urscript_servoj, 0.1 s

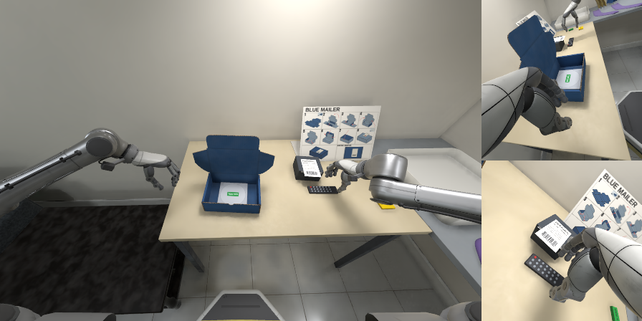R joints 33 86 -62 123 34 -41 65, 557 -401 112, -1 1 -100, 99 12 0, 64, tips 12 11 134, 25 91 136, 7 91 135, -11 91 131. L joints 28 72 -27 122 101 -66 -14, 495 274 179, -23 -12 -97, -46 89 0, 29, tips 15 -28 134, 25 -73 135, 7 -73 135, -11 -74 132. Torso joints 765. Base. Head 0 45. Camera 135 0 666, 71 0 -71, 0 -100 0
servoj([0.5676, 1.5040, -1.0904, 2.1392, 0.5954, -0.7133, 1.1383]) # right
rq_move(98) # right
set_thumb([0.012, 0.011, 0.134]) # right
set_index([0.025, 0.091, 0.136]) # right
set_middle([0.007, 0.091, 0.135]) # right
set_ring([-0.011, 0.091, 0.131]) # right
servoj([0.4811, 1.2495, -0.4686, 2.1350, 1.7623, -1.1435, -0.2397]) # left
rq_move(184) # left
set_thumb([0.015, -0.028, 0.134]) # left
set_index([0.025, -0.073, 0.135]) # left
set_middle([0.007, -0.073, 0.135]) # left
set_ring([-0.011, -0.074, 0.132]) # left
set_torso([0.765])
set_base([0.000, 0.000, 0.0000])
set_head([-0.0003, 0.7848])

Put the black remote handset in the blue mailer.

servoj([0.5524, 1.4215, -1.0829, 2.0013, 0.5661, -0.7339, 1.1818]) # right
rq_move(99) # right
set_index([0.024, 0.091, 0.136]) # right
set_index([0.025, -0.072, 0.135]) # left
set_base([0.000, 0.000, -0.0002])
